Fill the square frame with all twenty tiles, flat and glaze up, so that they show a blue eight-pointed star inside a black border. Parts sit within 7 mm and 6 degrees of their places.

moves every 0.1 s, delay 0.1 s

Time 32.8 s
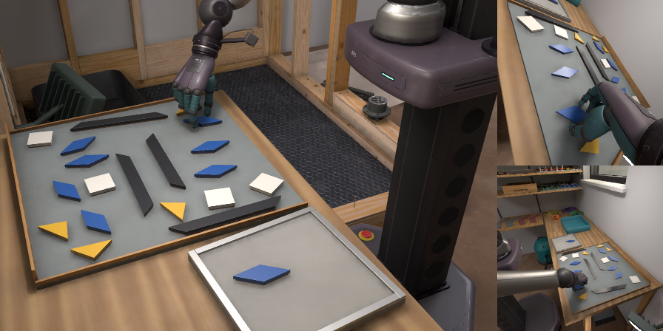C534 R468655524500600500458500409027t515518624i515576625m506543575r491540566l479539559e538562597

hold
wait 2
Rt500505500i500494500
Rt500502500i500498500
Rt500505500i501495500m500500498r500500498l500500499
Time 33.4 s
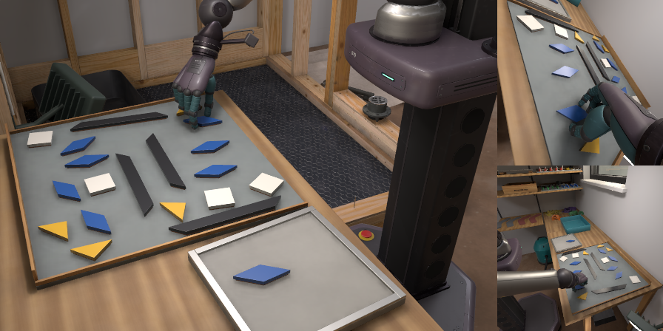C534 R468655524500600500458500409026t515518624i515576625m506543575r491540566l479539559e538562597

Rt500504500i501495499m500500497r500500497l501500497
Rm500500497
Rt500504499i500495499m500500497r500500497
Rm500500497l500501498
R500496499m500500497r499501498
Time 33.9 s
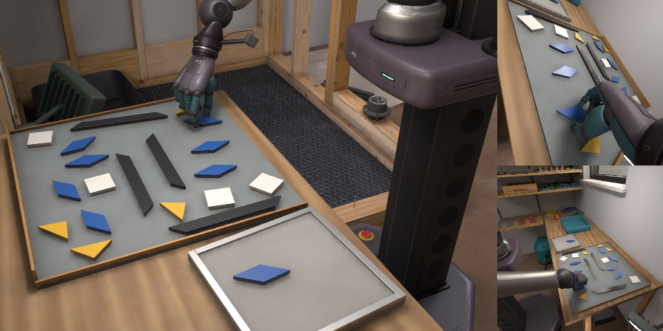C534 R468655524500600500458500409018t515523624i515570625m507543571r491540562l479539556e538562597

R500491499t500503500
R501484498m500501498r499501498
R502478495500501500500l500500499
R505474486500502500500
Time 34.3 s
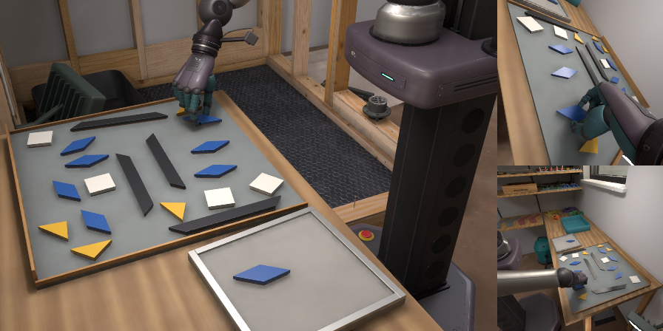C534 R468654523500600500458500409018t515523624i515570625m507543568r490541561l479540555e539560597

R508473475500504500500
R513478459500506500500
R517484446500508500500
R520492436500510500500
